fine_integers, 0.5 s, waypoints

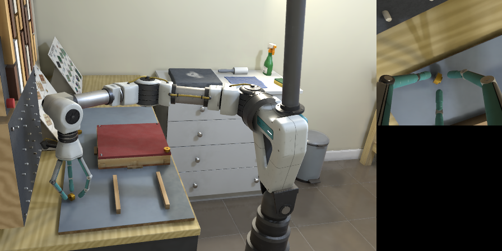R 708 -103 37, 0 1 -100, -80 -60 0, 40, tips 0 -26 200, 23 13 200, -22 13 199. Base. Camera 625 943 784, -25 -87 -43, -97 24 7
70758,-10314,3750,-28039,14060,22,3956,0,-2642,19961,2289,1276,19982,-2238,1307,19947,0,0,0

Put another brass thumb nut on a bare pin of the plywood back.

69264,-11546,3791,-28315,13561,54,3988,0,-2607,19984,2315,1301,19989,-2177,1255,19940,-8,3,2
